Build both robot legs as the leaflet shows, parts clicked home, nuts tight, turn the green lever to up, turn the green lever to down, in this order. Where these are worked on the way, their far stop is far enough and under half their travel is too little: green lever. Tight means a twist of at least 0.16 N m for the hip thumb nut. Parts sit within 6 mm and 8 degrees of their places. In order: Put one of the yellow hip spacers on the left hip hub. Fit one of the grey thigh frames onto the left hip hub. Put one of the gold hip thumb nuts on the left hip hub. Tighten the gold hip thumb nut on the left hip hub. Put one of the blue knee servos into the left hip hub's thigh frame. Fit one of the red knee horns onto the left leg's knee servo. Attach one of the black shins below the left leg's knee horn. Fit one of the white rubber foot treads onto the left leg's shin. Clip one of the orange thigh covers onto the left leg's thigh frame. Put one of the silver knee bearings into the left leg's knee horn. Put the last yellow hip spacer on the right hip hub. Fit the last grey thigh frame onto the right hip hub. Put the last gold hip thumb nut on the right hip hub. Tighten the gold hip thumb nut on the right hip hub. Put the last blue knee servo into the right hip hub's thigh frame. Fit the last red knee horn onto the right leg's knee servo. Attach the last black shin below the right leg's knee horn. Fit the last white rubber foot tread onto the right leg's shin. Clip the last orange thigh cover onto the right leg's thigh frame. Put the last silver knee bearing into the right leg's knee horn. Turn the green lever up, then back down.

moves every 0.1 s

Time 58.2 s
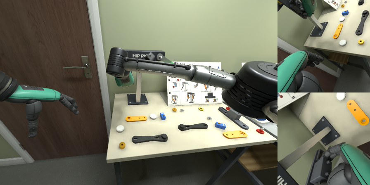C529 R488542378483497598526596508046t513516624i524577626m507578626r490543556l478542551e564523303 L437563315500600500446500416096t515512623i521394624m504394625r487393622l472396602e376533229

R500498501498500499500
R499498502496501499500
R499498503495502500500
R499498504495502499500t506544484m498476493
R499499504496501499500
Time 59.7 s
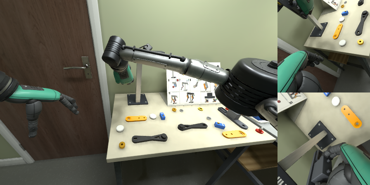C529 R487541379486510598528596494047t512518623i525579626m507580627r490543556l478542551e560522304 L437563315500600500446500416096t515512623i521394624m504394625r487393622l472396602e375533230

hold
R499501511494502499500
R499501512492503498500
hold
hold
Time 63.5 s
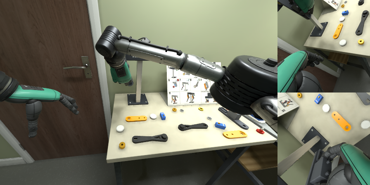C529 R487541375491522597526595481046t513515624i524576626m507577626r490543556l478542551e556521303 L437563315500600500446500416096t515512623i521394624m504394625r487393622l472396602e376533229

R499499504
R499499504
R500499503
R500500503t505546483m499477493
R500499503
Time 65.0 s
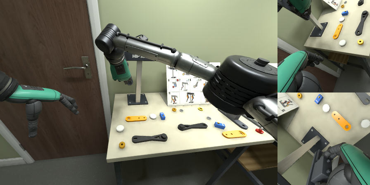C529 R486541379492526596526594476047t512518623i524579626m507580627r490543556l478542551e552521303 L437563315500600500446500416096t515512623i521394624m504394625r487393622l472396602e375533230

hold
hold
R500500506498501500500t503522496i498485498m499485496
R500500503499501500500t499500500i499500500m499500500e498496499
R500500501500500500500t500499500i500501500m499501500e500494499
R500499498t500499500i500501500m500501500e502496499
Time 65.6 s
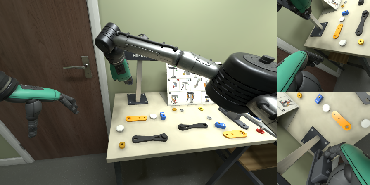C529 R486541377492525596526594477050t513515623i525580626m507581627r490543556l478542551e553520302 L437563315500600500446500416096t515512623i521394624m504394625r487393622l472396602e375533229

R500498495t500499500i500502500m500501500e500498500
R500498491t500498500i500502500m500502500
R501498480495501503500t501492500i499507499m500506499r500498503l501498502
R502501468489503507500t502488501i499510499m499511498r500497504l500499503
R502509459480506511500i499507499m499508498r500498506l501498505
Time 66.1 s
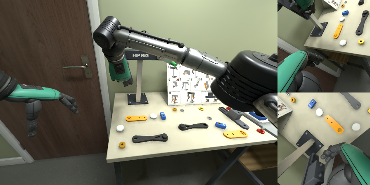C529 R486540369493533594521593469065t514508624i524588626m507588626r490541558l478541553e556519302 L437563315500600500446500416096t515512623i521394624m504394625r487393622l472396602e376533229

R502518454474508515500t501495501m499503499l500499504
R501526454471511516500m500499500
R501531457470513515500r500500502l500500502e512522504
R501534459469514513500m500499500r500500502e510524504
R501536461469516512500r500500502l501500502e512528503
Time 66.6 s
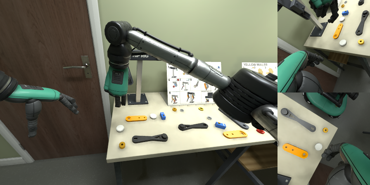C529 R487556344495574567487566426073t514503625i524591625m506591626r490540564l478540558e562529304 L437563315500600500446500416096t515512623i521394624m504394625r487393622l472396602e376533229

R500540463470518510500i500499500r500500502e512532502
R500542465470519508500r500500502e513535500
R500544468470519506500l500499501e514537498
R500545471472520505500e513537497
R500543477475518502500e511533495
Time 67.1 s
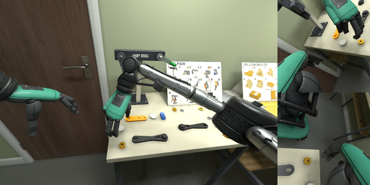C529 R487579324499598521451518414073t514503625i524590625m506591625r490540566l479539560e569547304 L437563315500600500446500416096t515512623i521394624m504394625r487393622l472396602e376533229

R500537485479515501500
R500527491487509500500
R500518495495504500500
R500509498
hold
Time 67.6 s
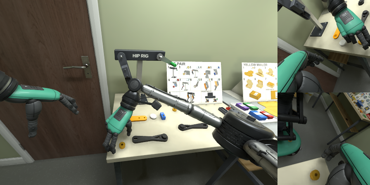C529 R487592318500600500439500421073t514503625i524590625m506591625r490540566l478539560e572557302 L437563315500600500446500416096t515512623i521394624m504394625r487393622l472396602e376533229

hold
hold
R501501501t501505500i500493500m500495500
R501503502t501510500i500488500m500489500
R501504502t500511500i500487500m500488500
R501505501t500511500i500495500m500490500
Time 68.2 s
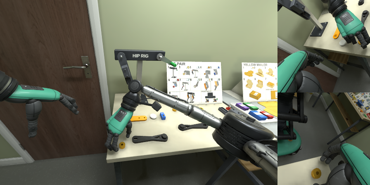C529 R487594319500600500439500421051t515513625i524578625m506580626r490540566l478539560e572557302 L437563315500600500446500416096t515512623i521394624m504394625r487393622l472396602e376533229

R501506501t500503500i500496500
R501506502t500503500
R500506501t500499500i500499500
R500505500t500510499i500496500m500494499r500500499l501501499
R500504500t500502500i500499500m500499500r500499500l501500500
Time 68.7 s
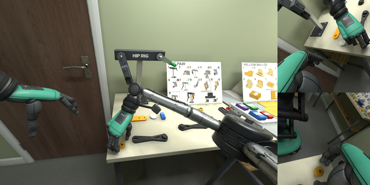C529 R488597319500600500439500421039t515520624i524574625m506573625r490540566l479539559e572559302 L437563315500600500446500416096t515512623i521394624m504394625r487393622l472396602e376533229

R500504500t500508499i500496500m500497499r500500499l500500499
Rt500497500i500502500m500503500r500500501l500500501
hold
hold
hold
hold
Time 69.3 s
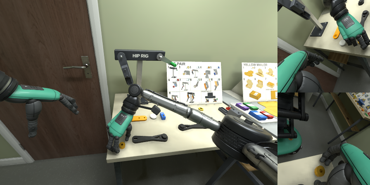C529 R488598319500600501439500421042t515518624i524575625m506575625r490540567l479539560e572559301 L437563315500600500446500416096t515512623i521394624m504394625r487393622l472396602e376533229

R500502500
R500504500
R500505500
R500505500
R500499500
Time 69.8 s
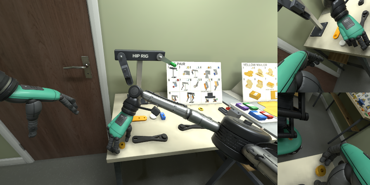C529 R487599320500600500439500421042t515518624i524575625m506575625r490540567l479539560e571560302 L437563315500600500446500416096t515512623i521394624m504394625r487393622l472396602e375533229

R501499500
hold
hold
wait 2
Rt500504500i500497500m500497500
Rt500505500i500496500m500496500
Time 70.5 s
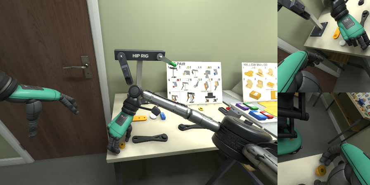C529 R488599319500600500439500421039t515520624i524574625m506574625r490540567l479539560e572560301 L437563315500600500446500416096t515512623i521394624m504394625r487393622l472396602e376533229

Rt500505500i500496500m500496500
Rt500504500i500496500m500496500
Rt500504500i500496500m500496500
Ri500496500m500496500
Rt500504500i500496500m500496500
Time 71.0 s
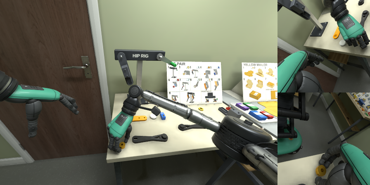C529 R488599320500600501439500421027t515526624i524568625m506567625r490540567l479539560e572560301 L437563315500600500446500416096t515512623i521394624m504394625r487393622l472396602e376533229

Rt500504500i500496500m500496500
Rt500504500i500496500m500496500
Rt500504500i500495500m500496500
Rt500499500i500501500m500495500
R500501500t500505498i500498499m500499499r500500499l500500499
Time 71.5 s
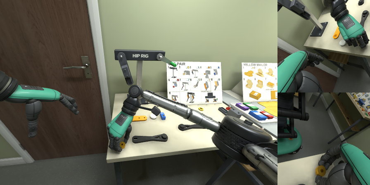C529 R488599320500600501439500421022t515527625i524565626m506563626r490540567l479539560e572560301 L437563315500600500446500416096t515512623i521394624m504394625r487393622l472396602e376533229

Rt501513496i499495498m500497498r500500497l500500497
Rt501515496i499494498m500497498l501500497
Rt501512497m500495498r500500497
Ri499493498r500500497l501501497
Rr500500497
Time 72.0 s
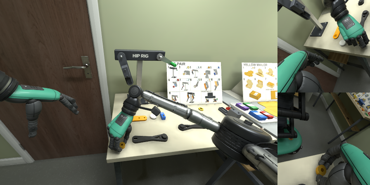C529 R488599320500600500439500421019t515530624i524565625m506563625r490540562l479540556e572560301 L437563315500600500446500416096t515512623i521394624m504394625r487393622l472396602e376533229

Rr500500497l500500498
Rr500500497l500500498
hold
Rr500501497l500501498
hold
hold
Rr500501499l500501499
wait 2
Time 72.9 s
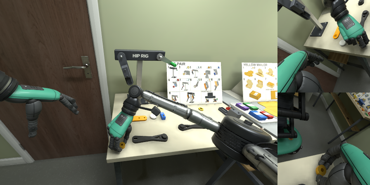C529 R488599320500600500439500421019t515530624i524565625m506563625r490541557l478542551e572560301 L437563315500600500446500416096t515512623i521394624m504394625r487393622l472396602e376533229

Rt501508498i499495499m500496499
Rt500502500i500499500m500499500
Rt500499500i500501500m500501500
Rt500499500i500502500m500502500
Rt500498500i500503500m500502500
Rt500498500i500503500m500503500
Rt500493500i500507500m500507500r500499502l500499501
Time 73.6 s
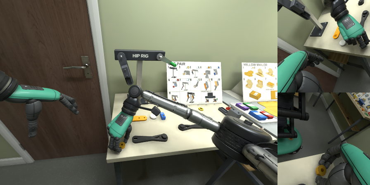C529 R488599320500600500439500421025t515527624i524567625m506567625r490541557l478542551e572560301 L437563315500600500446500416096t515512623i521394624m504394625r487393622l472396602e375533229

Rt500489500i500511500m500509500r500499504l500498503
Rt501488500i500512500l501497504
Rt500494500i500510500r500500506l501499505
Rt500499500m500502500
Rt500502500r500500504l500500503
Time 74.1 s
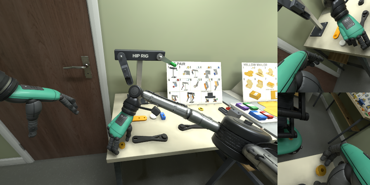C529 R488599320500600500439500421046t515517624i524581625m506575625r491540564l479539557e572560301 L437563315500600500446500416096t515512623i521394624m504394625r487393622l472396602e375533229

Ri500501501m500502501
Ri500500501l500500502
Ri500499501
Ri500498500
Ri500498500
Ri500497500
R500501500500501500500i500497500
R500501500500507500500i500497500
R500501500500512500500i499497500
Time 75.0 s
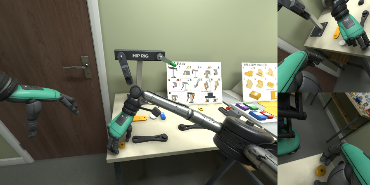C529 R488599320500600500434500425044t515518624i524577626m506576626r491540565l479539560e573560301 L437563315500600500446500416096t515512623i521394624m504394625r487393622l472396602e376533229

R501501500500509500500i499497500m501500500
hold
hold
Ri500498500
Rt500504500i500494500m499495500
R500500500m499494500
